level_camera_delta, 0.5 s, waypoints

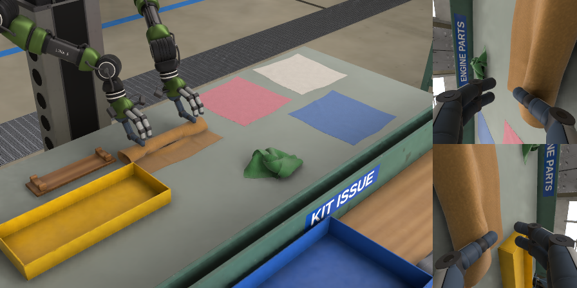R -204 859 1347, 59 53 -62, 36 -85 -38, 23, tips 0 -19 145, 12 21 146, -12 21 147. L -54 857 1489, 58 52 -62, -36 85 38, 24, tips 0 20 145, 12 -21 147, -12 -22 147. Base. Camera 1724, 1 54 84, 100 -2 0

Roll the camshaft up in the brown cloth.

R513502486500500501509t500491502i500500500m500500500 L513501487502499501505t500505501i500500500m500500500 B500500500
